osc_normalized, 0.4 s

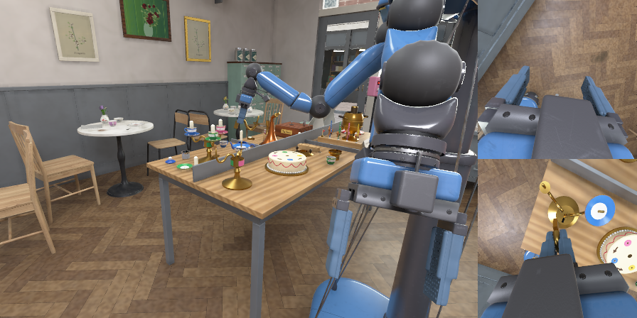R 654 -121 336, 25 4 -97, 24 -97 2, 11. L 135 752 344, 4 37 -93, 98 15 10, 94. Base. Camera 191 1035 555, 36 -88 -31, -92 -38 1

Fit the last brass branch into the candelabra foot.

[-0.096, -0.218, -0.452, 0.047, 0.294, -0.698, 1.00, 0.000, 0.000, 0.000, 0.000, 0.000, 0.000, -1.00, 0.000, 0.000, 0.000]
